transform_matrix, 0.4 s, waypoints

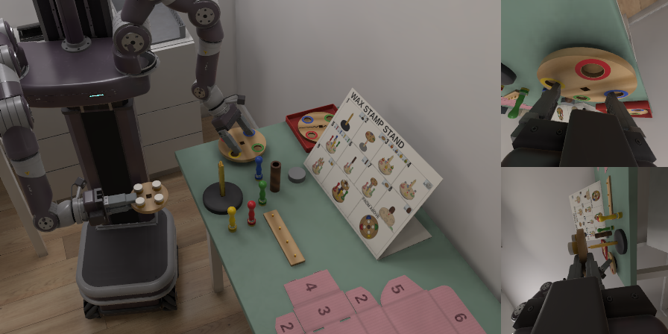R 449 164 168, -13 99 0, -1 0 -100, 11. L 114 493 45, 30 51 -80, -86 51 0, 86. Base. Camera 1444 370 1279, -70 8 -71, 11 99 0
right matrix: 0.992 -0.005 -0.130 0.449 0.130 -0.002 0.992 0.164 -0.005 -1.000 -0.002 0.168; gripper: 0.011
left matrix: -0.412 -0.859 0.304 0.114 -0.689 0.512 0.513 0.493 -0.596 0.002 -0.803 0.045; gripper: 0.086
base: 0.000 0.000 0.000

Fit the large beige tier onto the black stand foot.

right matrix: 0.992 -0.005 -0.130 0.449 0.130 0.000 0.992 0.164 -0.005 -1.000 0.000 0.168; gripper: 0.000
left matrix: -0.678 -0.532 0.506 0.182 -0.420 0.846 0.327 0.468 -0.603 0.009 -0.798 0.171; gripper: 0.076
